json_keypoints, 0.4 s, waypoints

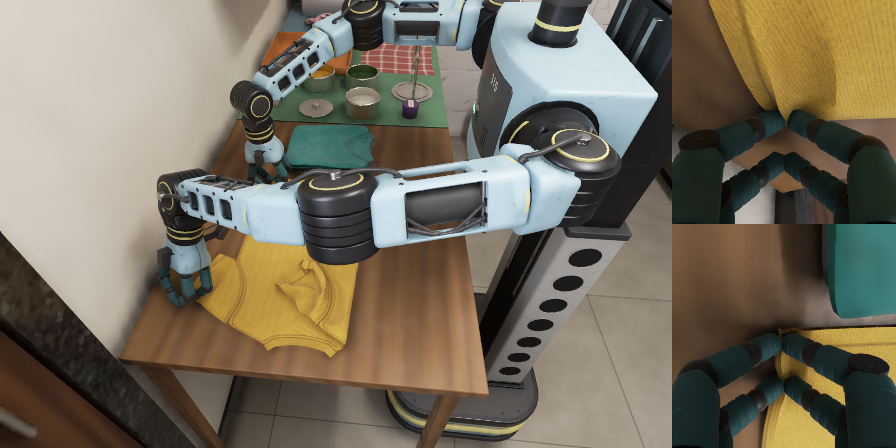R 545 -86 13, -7 0 -100, -100 -1 7, 0, tips 19 -9 128, 19 6 127, -19 7 128, -19 -8 128. L 639 250 19, 18 29 -94, -85 53 0, 0, tips 18 9 128, 19 -7 128, -19 -5 127, -19 6 127. Base. Camera 301 645 658, 9 -68 -72, -99 -11 -2
{"right": {"points": [553.0, -85.5, 132.6, 554.5, -85.7, 12.2, 534.6, -85.8, 13.6], "thumb": [18.7, -9.2, 127.9], "index": [18.6, 6.2, 126.9], "middle": [-18.6, 7.0, 127.6], "ring": [-18.6, -7.5, 127.5]}, "left": {"points": [617.6, 215.6, 132.0, 630.9, 255.3, 19.1, 647.9, 244.7, 19.1], "thumb": [18.5, 8.8, 128.1], "index": [18.6, -6.9, 127.5], "middle": [-18.6, -5.1, 127.2], "ring": [-18.6, 6.0, 127.1]}, "base": [0.0, 0.0, 0.000]}

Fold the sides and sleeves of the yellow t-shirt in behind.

{"right": {"points": [551.8, -85.4, 129.9, 553.0, -85.6, 9.5, 533.1, -85.7, 11.0], "thumb": [18.6, 10.6, 116.9], "index": [18.6, -21.7, 107.9], "middle": [-18.6, -22.3, 107.3], "ring": [-18.6, 21.9, 107.2]}, "left": {"points": [615.4, 217.1, 130.2, 628.4, 256.9, 17.3, 645.4, 246.3, 17.3], "thumb": [18.5, -12.7, 116.4], "index": [18.6, 24.1, 105.6], "middle": [-18.6, 24.1, 106.4], "ring": [-18.6, -23.6, 106.3]}}
